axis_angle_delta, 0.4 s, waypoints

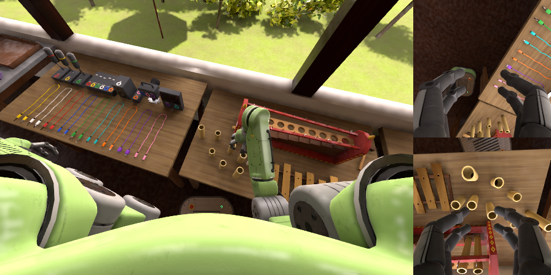R 392 -171 242, 1 0 -100, 32 95 0, 44, tips 18 -30 147, 18 30 147, -18 30 146, -18 -30 146. L 259 600 387, 0 0 -100, 99 15 0, 64, tips 18 40 147, 18 -39 146, -18 -39 146, -18 40 146. Base. Head 0 63. Camera 95 2 926, 45 0 -89, 0 -100 0

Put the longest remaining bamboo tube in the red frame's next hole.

right position: -9.1 -0.3 -5.6; rotation: 0.19 0.98 -0.04 0.6; gripper: 4.5; index: 0.0 0.0 0.0; middle: 0.0 0.0 0.0; ring: 0.0 0.0 0.0
left position: 0.0 0.0 0.0; gripper: 6.4; thumb: 0.0 0.0 0.0; index: 0.0 0.0 0.0; middle: 0.0 0.0 0.0; ring: 0.0 0.0 0.0
base: 0.0 0.0 0.0
